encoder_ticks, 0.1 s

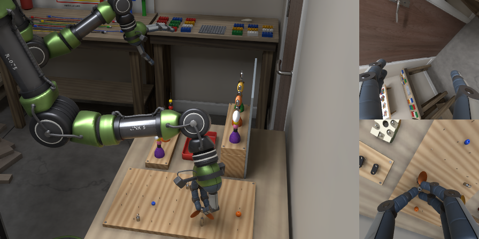R joints 28 11 87 -31 -79 -120, 486 -485 67, -1 7 -100, -6 100 7, 1, tips 0 -10 145, 12 11 147, -12 5 146. L joints 0 9 109 0 -102 0, 642 220 226, 83 0 -56, -56 0 -83, 126, tips 0 75 145, 12 -74 147, -12 -74 147. Torso joints 778. Base. Camera 126 -1176 826, 33 78 -53, 92 -40 -1
2362,2171,3037,1698,1150,682,1,0,-10,145,12,11,147,-12,5,146,2049,2147,3293,2049,885,2046,126,0,75,145,12,-74,147,-12,-74,147,778,0,0,2048

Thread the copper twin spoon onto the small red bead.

2342,2168,3112,1698,1081,656,0,0,-7,144,12,8,146,-12,5,146,2049,2147,3292,2049,885,2046,126,0,75,145,12,-74,147,-12,-74,147,778,0,0,2048
